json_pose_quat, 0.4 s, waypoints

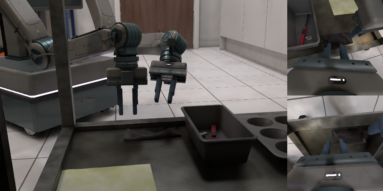R 694 -177 70, 10 -12 -99, 71 71 -2, 28. L 739 -71 88, 29 -67 -68, -89 -45 6, 28. Camera 1285 -788 354, -63 73 -27, 76 65 -3
{"right": {"position": [0.694, -0.177, 0.070], "rotation": [0.068, 0.382, 0.921, -0.037], "gripper": 0.028}, "left": {"position": [0.739, -0.071, 0.088], "rotation": [0.231, 0.787, -0.471, 0.324], "gripper": 0.028}}

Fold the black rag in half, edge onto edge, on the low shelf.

{"right": {"position": [0.717, -0.160, 0.071], "rotation": [0.091, 0.399, 0.912, 0.037], "gripper": 0.025}, "left": {"position": [0.737, -0.045, 0.093], "rotation": [0.224, 0.785, -0.478, 0.324]}}
